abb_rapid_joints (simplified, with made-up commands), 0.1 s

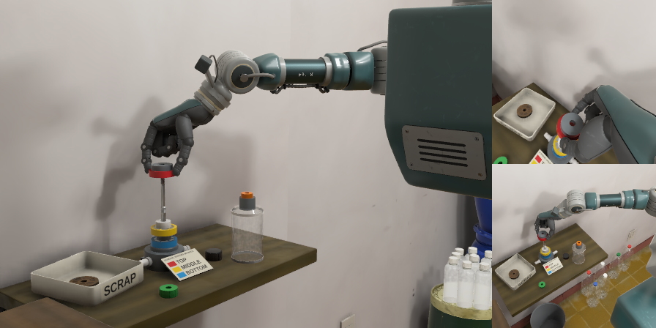R joints 85 29 -87 93 -106 48 -127, 592 91 186, -15 38 -92, 92 40 2, 26, tips 16 19 124, 15 75 125, 7 45 63, -10 42 56, -22 42 51. Torso joints 731. Base. Camera -334 798 412, 70 -69 -19, -70 -71 0
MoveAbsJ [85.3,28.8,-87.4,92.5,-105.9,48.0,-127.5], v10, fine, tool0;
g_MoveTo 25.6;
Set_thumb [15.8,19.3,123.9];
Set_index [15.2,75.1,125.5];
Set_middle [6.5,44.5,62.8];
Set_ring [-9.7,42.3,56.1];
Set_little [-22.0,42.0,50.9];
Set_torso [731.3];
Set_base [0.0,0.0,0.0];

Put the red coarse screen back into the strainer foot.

MoveAbsJ [84.8,28.8,-87.6,92.4,-106.5,47.5,-127.4], v40, fine, tool0;
g_MoveTo 10.9;
Set_thumb [17.7,41.7,118.2];
Set_index [17.8,52.1,120.2];
Set_middle [6.5,44.6,62.8];
Set_ring [-9.9,41.6,56.2];
Set_little [-21.3,41.3,51.6];
